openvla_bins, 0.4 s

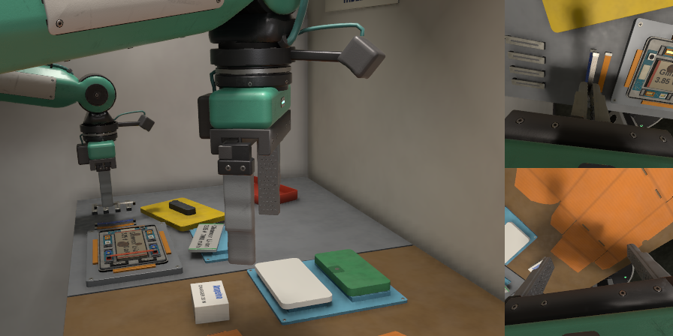R 4 48 469, 3 97 24, -21 24 -95, 110. L -284 62 1040, 4 97 24, 28 22 -94, 6. Base. Camera 353, -3 -97 -24

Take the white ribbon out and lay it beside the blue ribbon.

128 128 128 128 128 128 255 122 147 150 128 128 128 0 128 128 128
